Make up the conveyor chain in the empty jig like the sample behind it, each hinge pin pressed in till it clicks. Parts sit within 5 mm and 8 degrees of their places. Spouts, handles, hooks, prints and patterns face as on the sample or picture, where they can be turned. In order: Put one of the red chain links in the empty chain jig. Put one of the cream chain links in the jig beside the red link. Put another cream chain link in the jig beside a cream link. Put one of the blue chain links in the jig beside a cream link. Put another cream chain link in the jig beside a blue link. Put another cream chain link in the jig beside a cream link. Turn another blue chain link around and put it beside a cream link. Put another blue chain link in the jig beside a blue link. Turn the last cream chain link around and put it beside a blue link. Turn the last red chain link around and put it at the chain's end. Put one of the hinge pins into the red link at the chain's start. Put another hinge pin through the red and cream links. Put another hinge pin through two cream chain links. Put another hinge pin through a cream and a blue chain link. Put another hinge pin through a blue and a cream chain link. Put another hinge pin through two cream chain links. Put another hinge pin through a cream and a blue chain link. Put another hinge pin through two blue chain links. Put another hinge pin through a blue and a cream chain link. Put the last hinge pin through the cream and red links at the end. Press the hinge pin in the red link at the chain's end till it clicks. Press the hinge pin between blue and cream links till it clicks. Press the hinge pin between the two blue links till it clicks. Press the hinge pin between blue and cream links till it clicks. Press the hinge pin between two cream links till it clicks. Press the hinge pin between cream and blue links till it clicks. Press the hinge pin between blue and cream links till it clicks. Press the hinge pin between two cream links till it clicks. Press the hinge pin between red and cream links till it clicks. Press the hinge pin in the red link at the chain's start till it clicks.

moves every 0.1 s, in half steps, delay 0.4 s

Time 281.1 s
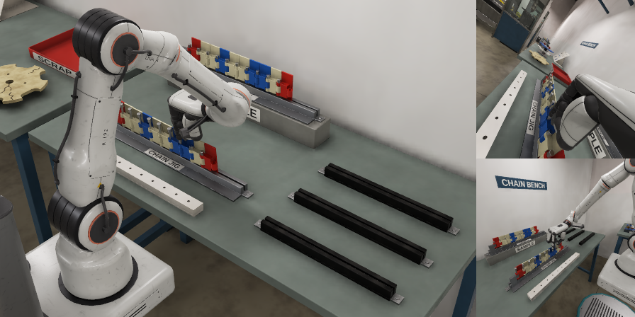C536 R459750610482593530444465575000t530562614i524568677m509562606r486557594l468555585e441632513

R498484499i500499500
R495464502
R488448505
R476460514i500501500
R464484524
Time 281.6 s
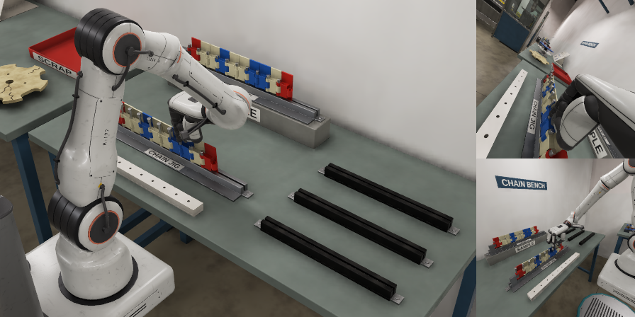C536 R459750610482594530444465575000t530562614i524569677m509562606r486557594l468555585e441632513

R470500522
R480504512i500499500
R491508504i500500501
R497514501
R500518500
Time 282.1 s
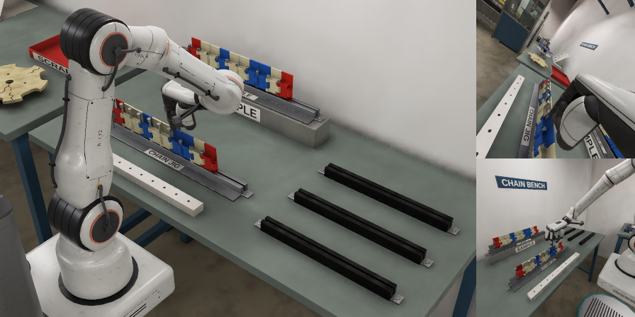C536 R454742613482594530444465575000t530562614i525568676m509562606r486557594l468555585e436631510

R501520498
R501524498
R502528501
R502532501
R503530499
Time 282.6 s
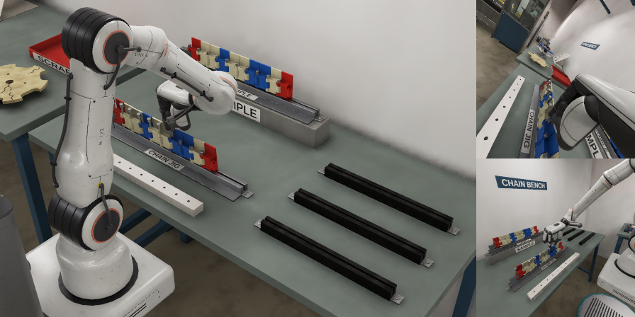C536 R452745615482594530444465575000t530562614i525568677m509562606r486557594l468555585e437631512

R501522498
hold
hold
Ri499500500
R501510498
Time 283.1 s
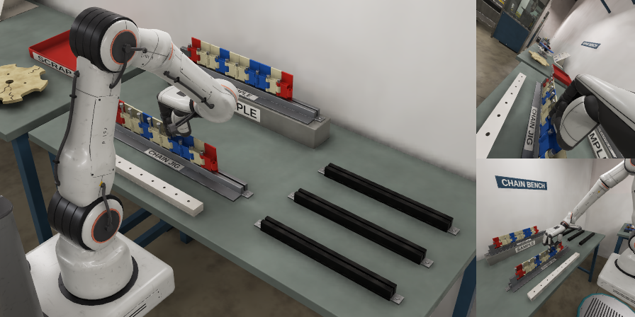C536 R452750616482593531444464575000t530562614i525568677m509562606r486557594l468555585e439632515

R501500498
R498484499
R492462502i500499500
R487450507
R475464516
R464484528
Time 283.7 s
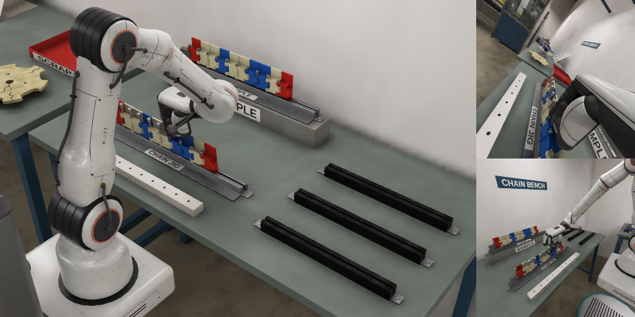C536 R452750616482594530444465575000t530562614i524568677m509562606r486557594l468555585e439632515

R468498526
R478504515
R491508504
R498512499
R501518498
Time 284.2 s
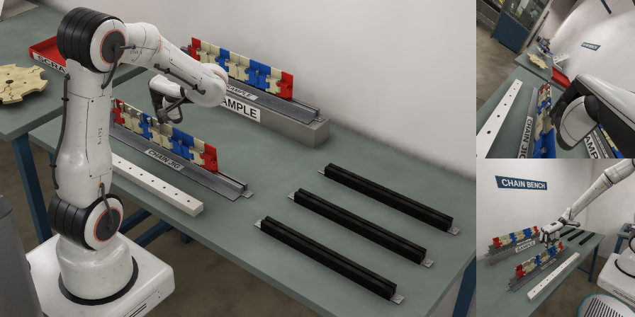C536 R445742621482594530444465575000t530562614i524567677m509562606r486557594l468555585e434631511

R503522499
R503526499i500499500
R503526499
R503532499i500501500
R503532499
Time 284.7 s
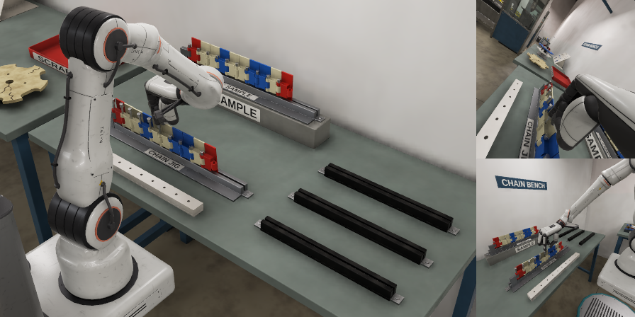C536 R444745622482594530444465575000t530562614i524567677m509562606r486557594l468555585e435631514

R501524498
hold
hold
R499498497i499504501
R498484499
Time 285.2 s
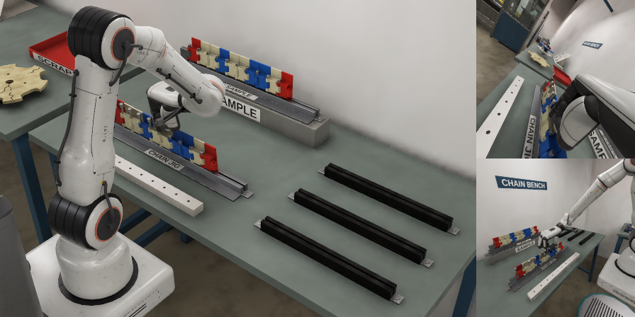C536 R444750623481593531444464575000t530562614i525566676m509562606r486557594l468555585e437633517

R495464502i499505502
R488450505i499504501
R475460512i500503501
R465484520i500501500
R469500520
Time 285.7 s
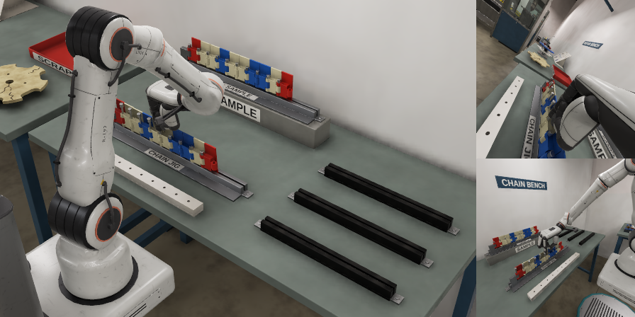C536 R444748623482594530444465575000t530562614i525566676m509562606r486557594l468555585e437632517

R480504512
R492508502i499502501
R498512499
R502516501
R502522501i500501501
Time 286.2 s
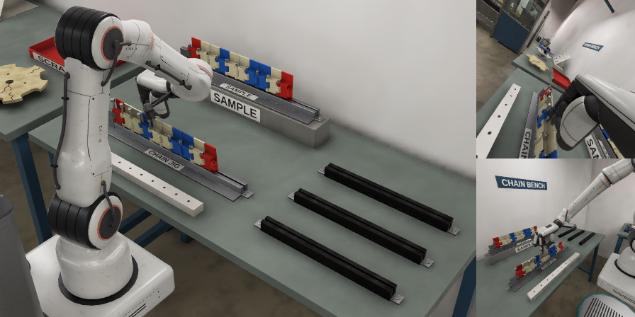C536 R437743627482594530444465575000t530562614i525565676m509562606r486557594l468555585e433631514

R502524501
R501528498i500501500
R503536499
R502534501
R503522499i499503501
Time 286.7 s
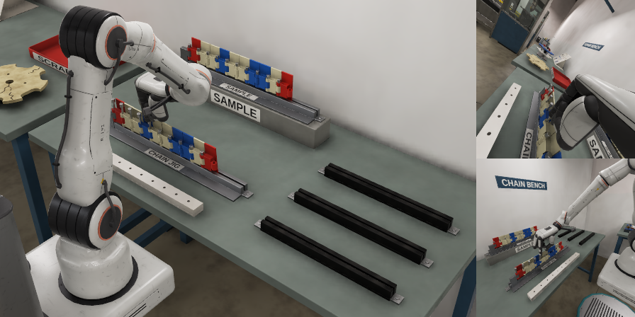C536 R436746628481593531444464575000t530562614i524568677m509562606r486557594l468555585e434632517

R501514498
Ri499504501
R501514498i499504501
R501512498
R501500498i499505502
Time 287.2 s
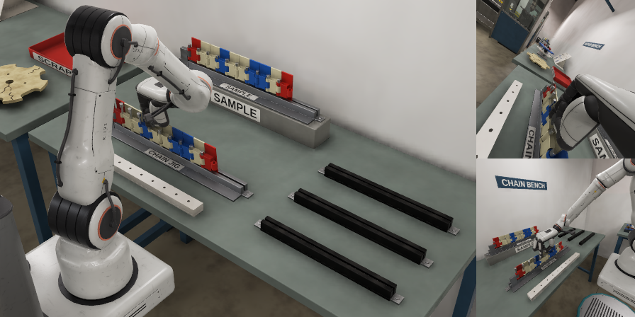C536 R436750629481593531444464575000t530562614i525566676m509562606r486557594l468555585e436633520

R498484499i499506502
R493462501
R487448507i500499500
R476460519
R466484529i501497499
R469500524
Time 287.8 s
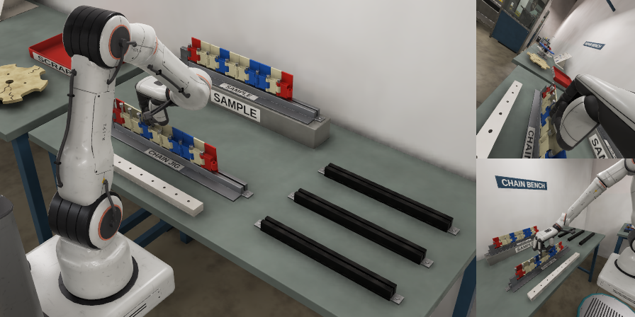C536 R436748629482594530444465575000t530562614i524571678m509562606r486557594l468555585e435633519

R480504516
R491508504
R498512499
R502518496
R503522499i499502501
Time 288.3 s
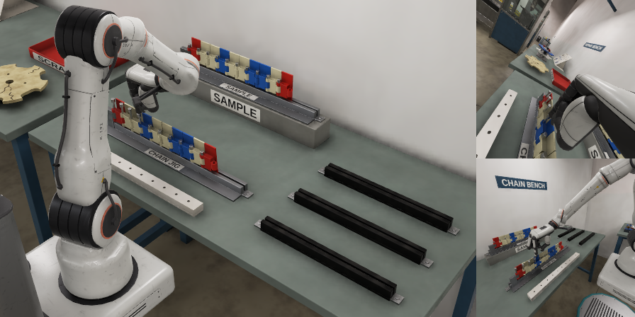C536 R429742635482594530444465575000t530562614i525566676m509562606r486557594l468555585e432632517

R503526499
R504528500i499502501
R504534497
R503534499
R501524498
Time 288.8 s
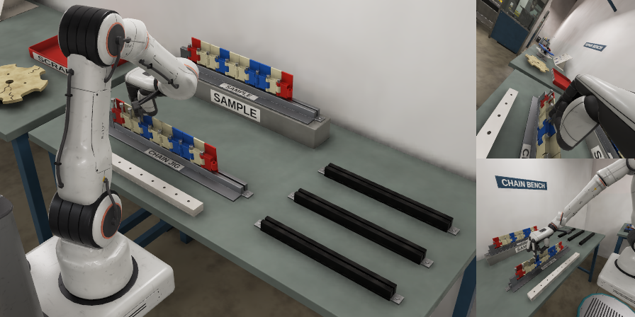C536 R428746636481593531444464575000t530562614i525568677m509562606r486557594l468555585e433633520

hold
R502514496
hold
R501512498
R501500498
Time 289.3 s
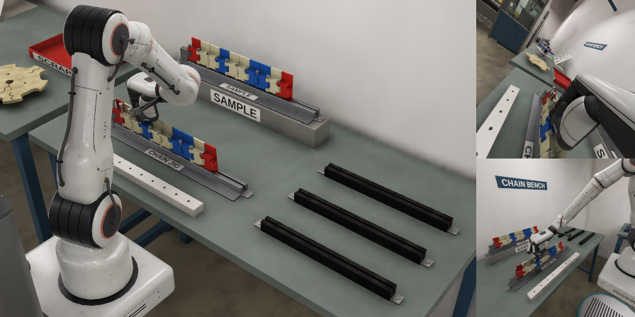C536 R429750636481593531444464575000t530562614i525567677m509562606r486557594l468555585e434634523

R498484499i499502501
R493462501
R488448505i500501500
R477460517
R467484528i500499500
R470500522i500498500
R481504515i500499500
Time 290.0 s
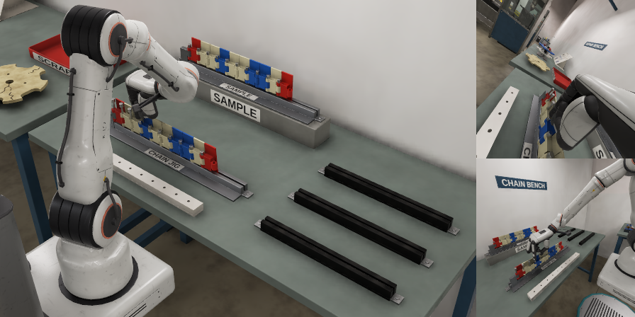C536 R428747636482594530444465575000t530562614i524569677m509562606r486557594l468555585e433633520

R493506505
R498512499
R502518496
R501522498
R501526498
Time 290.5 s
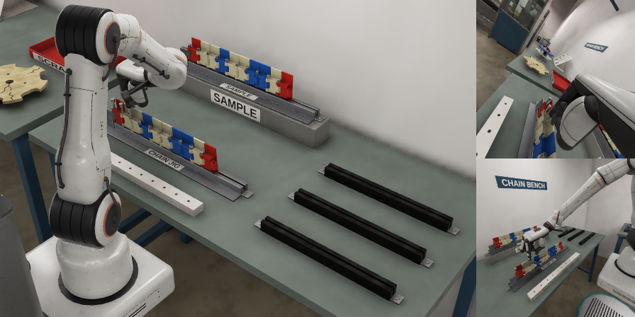C536 R421742642482594530444465575000t530562614i525567676m509562606r486557594l468555585e431633521

R501528498
R502534496i500501500
R501536498
R501526498
Ri499503501
